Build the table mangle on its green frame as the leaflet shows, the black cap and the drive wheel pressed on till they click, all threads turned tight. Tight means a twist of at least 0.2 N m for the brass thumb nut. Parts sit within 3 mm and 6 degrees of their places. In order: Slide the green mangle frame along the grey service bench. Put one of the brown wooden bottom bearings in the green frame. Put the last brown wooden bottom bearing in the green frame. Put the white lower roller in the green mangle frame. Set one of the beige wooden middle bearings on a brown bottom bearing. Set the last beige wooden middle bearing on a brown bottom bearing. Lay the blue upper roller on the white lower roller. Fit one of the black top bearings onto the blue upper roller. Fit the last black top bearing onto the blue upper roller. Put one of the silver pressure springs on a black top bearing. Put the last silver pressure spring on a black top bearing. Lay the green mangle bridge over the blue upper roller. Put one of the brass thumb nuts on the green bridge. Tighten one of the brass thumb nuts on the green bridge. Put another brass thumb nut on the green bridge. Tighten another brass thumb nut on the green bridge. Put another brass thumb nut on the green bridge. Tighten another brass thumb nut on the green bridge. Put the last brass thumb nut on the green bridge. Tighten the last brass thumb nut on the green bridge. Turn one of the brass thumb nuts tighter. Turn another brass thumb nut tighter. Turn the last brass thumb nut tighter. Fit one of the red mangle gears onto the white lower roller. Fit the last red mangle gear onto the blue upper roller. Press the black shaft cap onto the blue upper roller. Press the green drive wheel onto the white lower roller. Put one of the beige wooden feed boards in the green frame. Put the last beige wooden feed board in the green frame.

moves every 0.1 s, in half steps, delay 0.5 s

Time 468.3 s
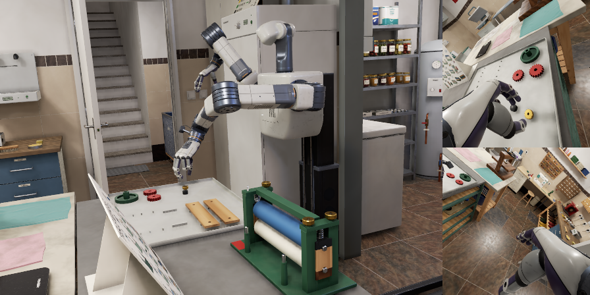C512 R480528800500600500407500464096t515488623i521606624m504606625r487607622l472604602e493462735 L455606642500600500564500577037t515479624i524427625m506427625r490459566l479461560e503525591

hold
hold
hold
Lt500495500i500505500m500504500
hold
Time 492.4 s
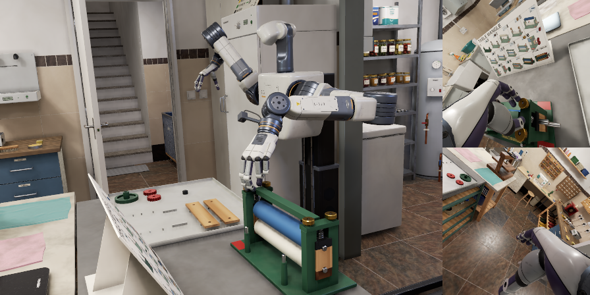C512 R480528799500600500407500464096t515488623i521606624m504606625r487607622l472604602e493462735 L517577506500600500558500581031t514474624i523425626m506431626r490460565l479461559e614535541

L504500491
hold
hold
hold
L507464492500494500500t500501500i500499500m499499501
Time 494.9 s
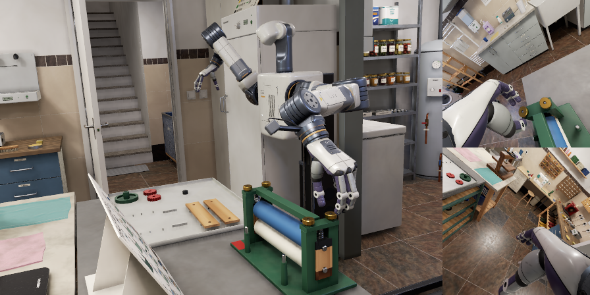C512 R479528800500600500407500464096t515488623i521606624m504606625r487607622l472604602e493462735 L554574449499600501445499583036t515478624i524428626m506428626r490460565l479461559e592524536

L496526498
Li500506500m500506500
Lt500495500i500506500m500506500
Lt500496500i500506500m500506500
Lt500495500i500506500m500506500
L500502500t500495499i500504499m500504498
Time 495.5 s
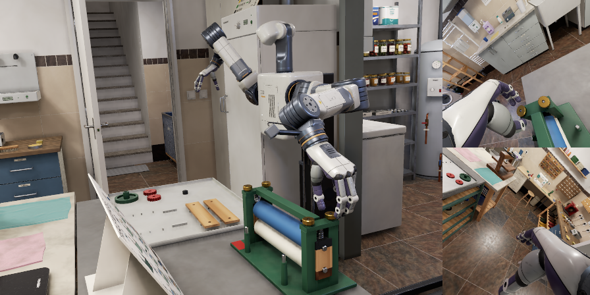C512 R479528800500600500407500464096t515488623i521606624m504606625r487607622l472604602e493462735 L554576449500600501445500583034t515478625i524429626m506429626r490460565l479461559e592524536

Lt501482494i498510496m500509495r500499498l500500499
Lt503470488i497515494m500514493r500500497l501500497
Lt503467485i497517493m499516492
Lt503467485i497518493m499517492r500500497
Lt503468486r500500497l500500498
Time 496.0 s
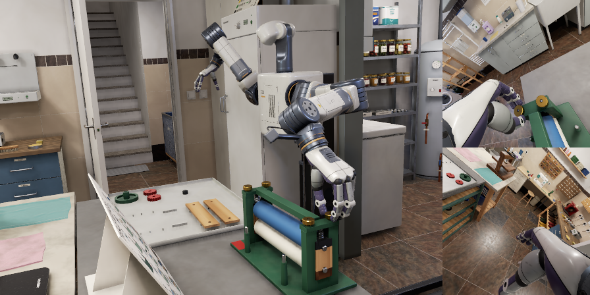C512 R480528800500600500407500464096t515488623i521606624m504606625r487607622l472604602e493462735 L554578448500600500445500583019t515471625i524438626m506437627r490460565l479461559e591525536

Lt502475490i498514495m501513494l500500498
Lt502478492i498513496m501512495r500500497l500500498
Ll500499498
Lt501475491r500499497l500499498
Lt501473489i498515494m499513494l500499498
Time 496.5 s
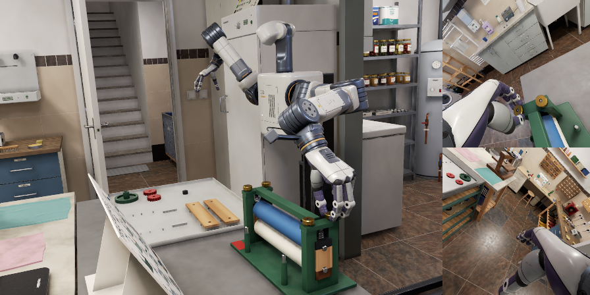C512 R479528800500600500407500464096t515488623i521606624m504606625r487607622l472604602e493462735 L554578448500600500445500583015t516469624i523438625m505438625r490460562l479461556e591525536

Ll500499498
L500500500499508498500t502472489m499514494r499499499
L500500500499522498500t502469487i497516494m499516493l500499499
L500498500500534500500t503467486i496517494r499498499
L500498500501540502500
L500500500501540502500t501468486
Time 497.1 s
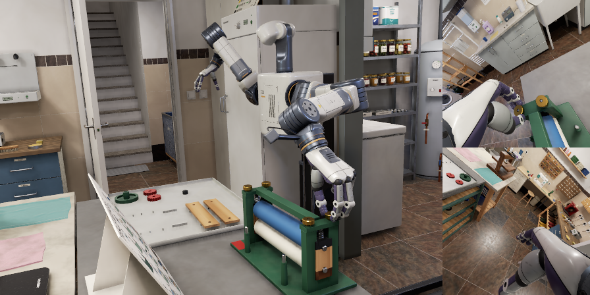C512 R479528800500600500407500464096t515488623i521606624m504606625r487607622l472604602e493462735 L554578448500600500444500583016t516469624i524438626m507438625r491459557l479460553e591525536

L500500500500540500500
L500500500500534500500
L500500500500526500500t497469486i498518493
L500500500498518501500
L500500500498514501500t494469486
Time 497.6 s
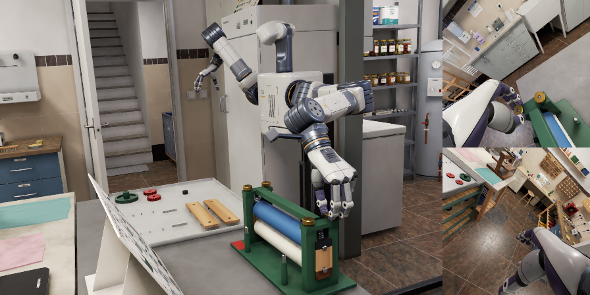C512 R479528800500600500407500464096t515488623i521606624m504606625r487607622l472604602e493462735 L554578449501600500461500592015t518469624i524439626m505439625r490458556l478458551e597526536

L500500500501512502500
L500500500501514502500
L500500500500514500500
L500500500500514500500t493469486i495515494
L502500499500514500500
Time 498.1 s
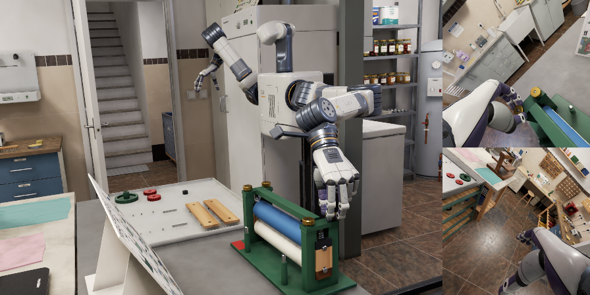C512 R479528800500600500407500464096t515488623i521606624m504606625r487607622l472604602e493462735 L554578448501600500485500599013t521468624i525440626m505439625r490457556l478458551e603529537

L502500499500514500500
L503500501500514500500t492470486m501516492
L503500501500514500500
L503500501500518500500
L503500501500528500500t490470486
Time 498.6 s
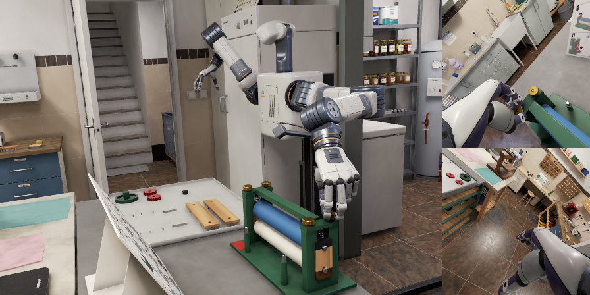C512 R479528800500600500407500464096t515488623i521606624m504606625r487607622l472604602e493462735 L554578449500600500495500600013t521468624i525441625m505439625r490457556l478458551e606530538

L504498500500530500500
L504498500500526500500
L500500500500500500500
Lt489469486
hold
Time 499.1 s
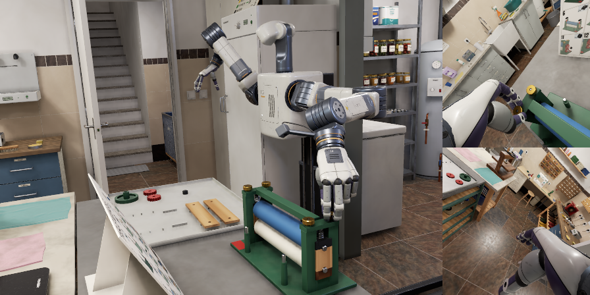C512 R479528800500600500407500464096t515488623i521606624m504606625r487607622l472604602e493462735 L554578449500600500507500600013t520468624i524441625m505438626r490457556l478458551e607530538

hold
hold
L502500499500504500500
L503500498501514502500
L506500499501528502500
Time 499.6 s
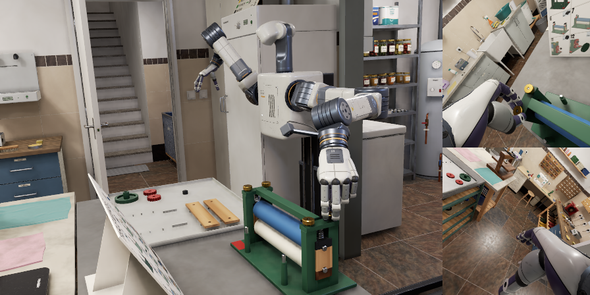C512 R479528800500600500407500464096t515488623i521606624m504606625r487607622l472604602e493462735 L554578449501600499517500599014t519468624i524440625m505438626r490457556l478458551e608531539

L506500499501536502500
L503500498500536500500
L503500498500524500500
hold
hold
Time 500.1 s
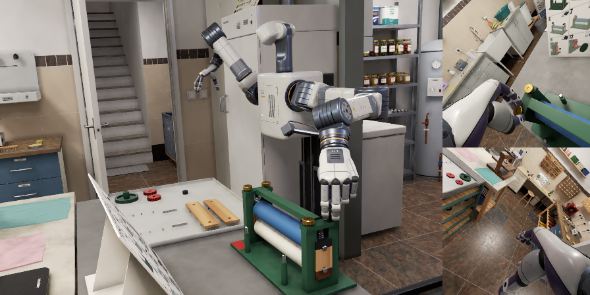C512 R479528800500600500407500464096t515488623i521606624m504606625r487607622l472604602e493462735 L554578449500600500521500598015t515469624i524440625m505438626r490457556l478458551e609531539

hold
L505500497500502500500
hold
hold
hold
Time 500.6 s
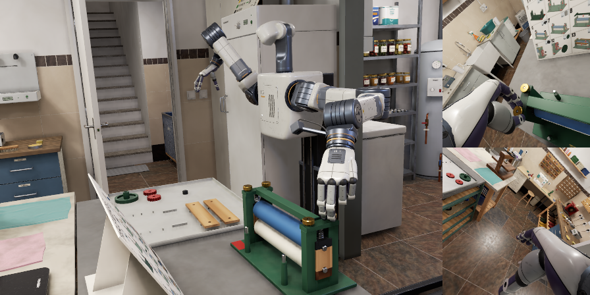C512 R479528800500600500407500464096t515488623i521606624m504606625r487607622l472604602e493462735 L553578449500600500539500592015t515469624i523441625m506438626r490457556l478458551e610531539

L502500499500500500500
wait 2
Lt494468485i498512495m499516492
Lt498472488i499511495m499515493
Lt496486495i500505498m500507497
Lt500501500i500499500m501500500
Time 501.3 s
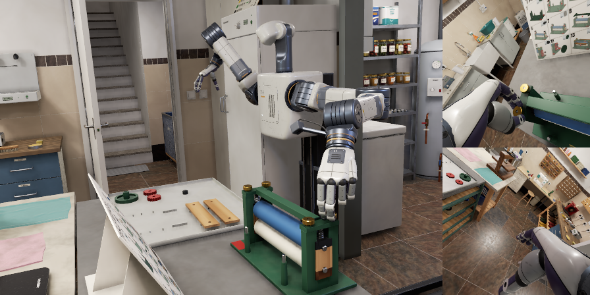C512 R479528800500600500407500464096t515488623i521606624m504606625r487607622l472604602e493462735 L553578449499600500540500592015t515469624i523442625m506438626r490457556l478458551e610531539

Lt500503500i499497501m501498500
Lt500504500i500495500m500496500
Lt499509499i500487500m500489499r500502502l500501501
Lt499509500i500486500m500491500r500502506l500500503
Lt500505500i500491500m500495500r500500505l500501504
Lt500501500i500498500r500500503l501503504
L502490499500492500500t501498500r500500502l501502505
L504476500500482500500r500500502
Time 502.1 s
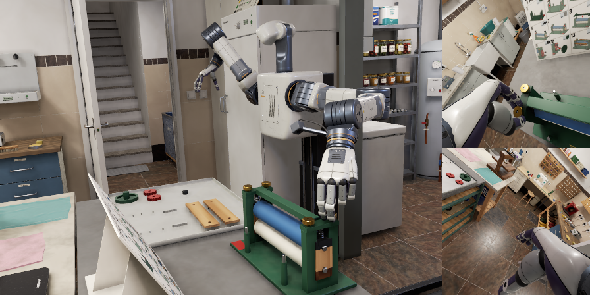C512 R479528800500600500407500464096t515488623i521606624m504606625r487607622l472604602e493462735 L554578449499600500540500592021t515473624i523439625m506435626r490457556l478458551e610531539

L504476500500466500500t500499500r500499503
L503486501500450500500r500500502l500500502
L500496500501438497500r500500502
L497500499501434497500
L497500499500436500500r500501501
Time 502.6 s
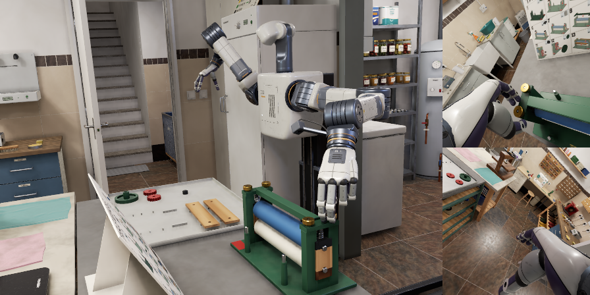C512 R479528800500600500407500464096t515488623i521606624m504606625r487607622l472604602e493462735 L554577448499600500539500592037t515480624i524427625m506427626r490459562l478461556e610531539

L497500499500436500500r500501501
L500500500500440500500
L498500501500446500500
L500500500500456500500
L500500500500466500500
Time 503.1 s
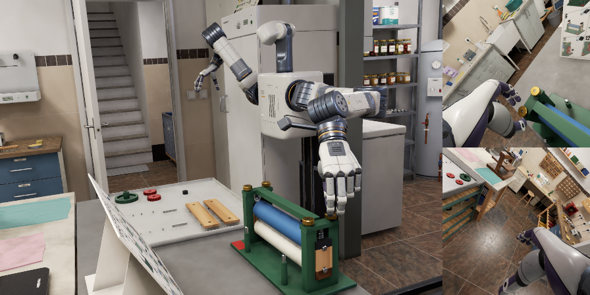C512 R480528800500600500407500464096t515488623i521606624m504606625r487607622l472604602e493462735 L555574448500600500499500600036t515479624i524428625m506427626r490459565l478461560e606530538

L500500500502478499500
hold
hold
L502500499499500498500
hold
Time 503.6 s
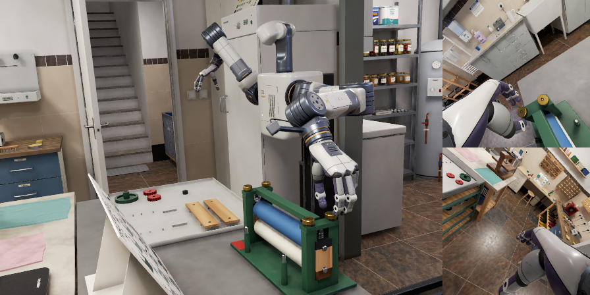C512 R479528800500600500407500464096t515488623i521606624m504606625r487607622l472604602e493462735 L554574448499600500454500589036t515479624i524428625m506427626r490460566l478461560e596527536

L500500500
L498504501
L498518501500498500500
L498526501
L500520500e498498501
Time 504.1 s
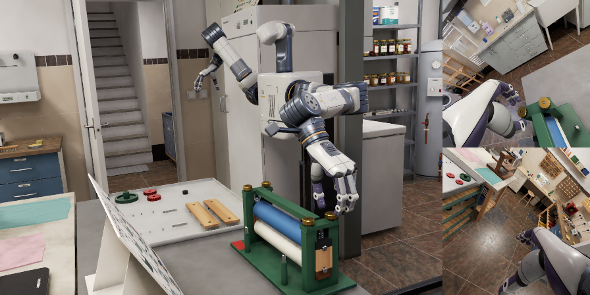C512 R479528800500600500407500464096t515488623i521606624m504606625r487607622l472604602e493462735 L554574448500600500445500584036t515479624i524428625m506427626r490460566l478461560e592526536

L499508498e498494501
hold
Lt500496500i500504500m500505500
hold
Lt500496500i500504500m500506499
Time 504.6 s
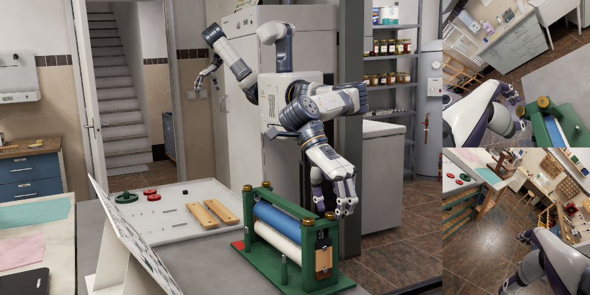C512 R479528800500600500407500464096t515488623i521606624m504606625r487607622l472604602e493462735 L554577449500600500445500583036t515479624i524428625m506427626r490460566l478461560e592527535

L500500500t500496500i500504500m500506499
Li500504500m500505500
Lt500497500i500504500m500504500
Lt500496500i500504500m500504500
Li500504500m500499500
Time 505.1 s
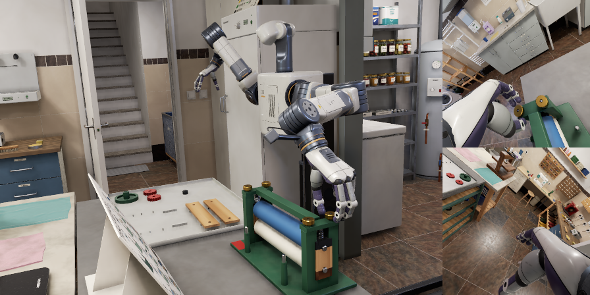C512 R479528800500600500407500464096t515488623i521606624m504606625r487607622l472604602e493462735 L554578448500600500444500583030t515476624i524430625m506431626r490460566l478461560e592526535

Lt500501500i500504500m500499500
Lt500492498i499503499m500505498l501500499
Lt502480494i499508497m500511496r500500497l501500497
Lt502479494
Lt503477492i499510497m499511496r500500497
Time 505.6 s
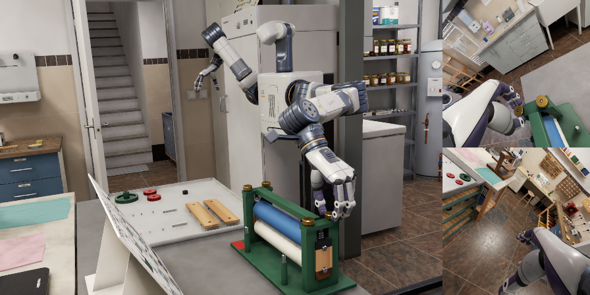C512 R479528800500600500407500464096t515488623i521606624m504606625r487607622l472604602e493462735 L554578448500600500445500583021t515472624i524436625m506437625r490460566l478461560e592526535

Lr500500497l501499497
Lm499511495
Lt503475491i497511496m500513494r500500497
Lt503475490r500499497l500500498
Lt503472489i497513495m499514494l500500498
Lt504469487i498514495m499516493r500499497l500500498
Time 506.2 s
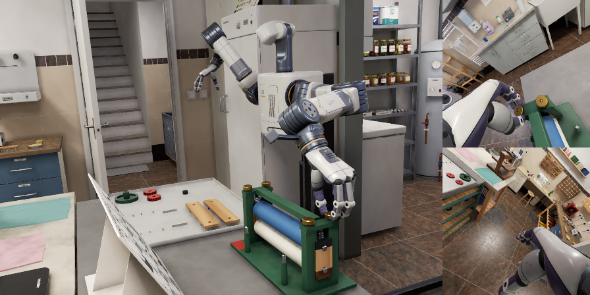C512 R479528800500600500407500464096t515488623i521606624m504606625r487607622l472604602e493462735 L554578448500600500445500583017t515470624i524438625m506438625r490460563l479461557e592526535

Lt504469486i498514494l500499498
L502500499500510500500r500499498
L500500500500524500500
L502500499500534500500
L500500500501538502500t504469487r499499499l500499499
L500500500501540502500
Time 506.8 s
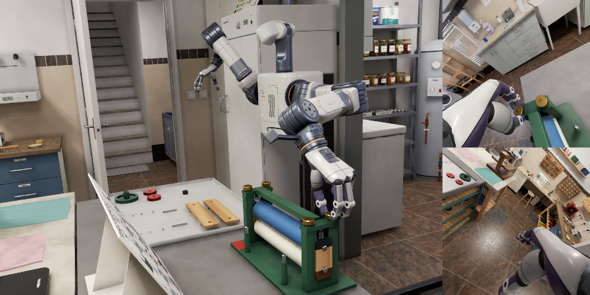C512 R479528800500600500407500464096t515488623i521606624m504606625r487607622l472604602e493462735 L554578448500600500445500583016t514469624i524439625m506438625r490459558l479460553e592526535

L499500498498540501500
L497498499498532501500
L497498499500524500500t498469487i498515495m499512494r500499500
L497500499500516500500
L497500499500514500500t495470486
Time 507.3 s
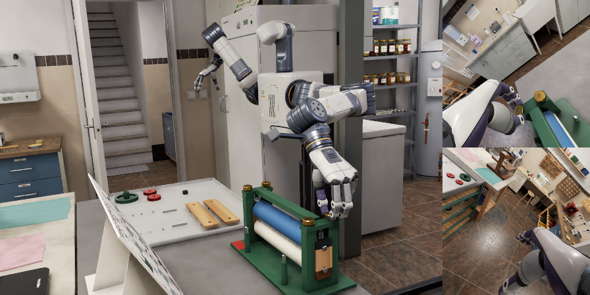C512 R480528800500600500407500464096t515488623i521606624m504606625r487607622l472604602e493462735 L554578449500600500464500593015t518469624i524438625m506439625r490458556l478458551e598527536

L497500499500514500500
L497500499500514500500t494470487i497516494
L497500499501514502500
L499498498501514502500t493471487
L499498498500514500500
